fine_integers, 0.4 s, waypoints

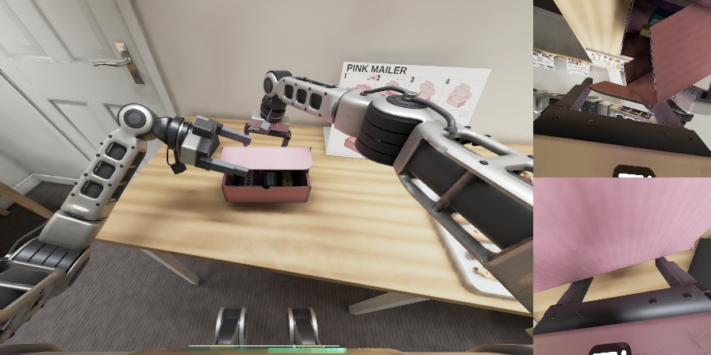R 577 10 862, -4 19 -98, 0 98 19, 110. L 427 52 976, 0 -93 -38, 100 0 0, 98. Base. Head 0 49. Camera 118 0 1246, 66 0 -75, 0 -100 0
57690,1047,86230,80,-30898,-2950,11000,42701,5180,97648,14924,14887,-10037,9836,0,0,0,13,8490

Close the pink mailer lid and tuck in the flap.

57692,1004,86242,68,-30896,-2966,11000,43714,5222,95211,15284,13962,-8928,9836,3,2,3,50,8487
